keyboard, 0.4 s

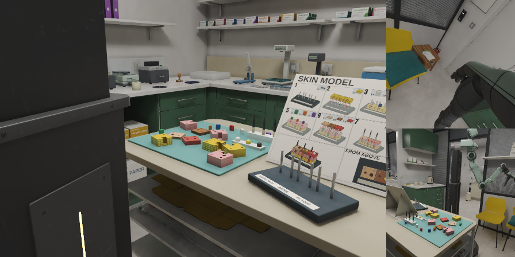R -865 52 611, 0 100 0, -92 0 40, 115, tips 19 -13 148, 27 125 149, 5 126 150, -16 126 145. Base. Camera 347, 0 27 96, 100 -1 0

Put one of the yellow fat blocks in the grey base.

B 8 0 -3.2
